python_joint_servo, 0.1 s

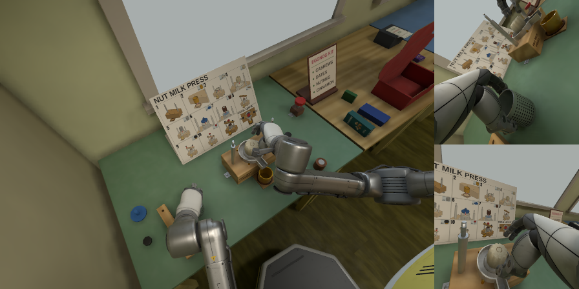R joints 22 2 -53 101 -31 -94 91, 577 24 156, 33 16 -93, 82 -53 20, 68, tips 12 9 134, 26 93 135, 7 93 136, -11 43 71. L joints -8 22 -8 119 25 -58 -26, 518 318 59, 29 12 -95, -79 58 -17, 61, tips 12 -9 134, 26 -86 136, 7 -86 135, -11 -44 62. Torso joints 887. Base. Camera 238 307 789, 53 -20 -83, -46 -89 -7
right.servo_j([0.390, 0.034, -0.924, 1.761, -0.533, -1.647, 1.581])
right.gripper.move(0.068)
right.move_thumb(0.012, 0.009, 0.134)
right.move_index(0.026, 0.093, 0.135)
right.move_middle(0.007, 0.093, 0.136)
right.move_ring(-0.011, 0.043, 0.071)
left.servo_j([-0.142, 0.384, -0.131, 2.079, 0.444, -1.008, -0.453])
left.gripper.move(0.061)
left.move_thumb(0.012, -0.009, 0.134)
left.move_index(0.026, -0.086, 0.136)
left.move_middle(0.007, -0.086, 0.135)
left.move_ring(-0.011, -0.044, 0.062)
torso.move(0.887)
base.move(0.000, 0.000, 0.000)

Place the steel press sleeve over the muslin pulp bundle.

right.servo_j([0.335, 0.009, -0.986, 1.829, -0.601, -1.743, 1.586])
left.servo_j([-0.132, 0.391, -0.128, 2.124, 0.439, -1.056, -0.425])
left.gripper.move(0.047)
left.move_thumb(0.013, -0.030, 0.132)
left.move_index(0.024, -0.075, 0.134)
left.move_middle(0.007, -0.076, 0.133)
left.move_ring(-0.011, -0.045, 0.060)
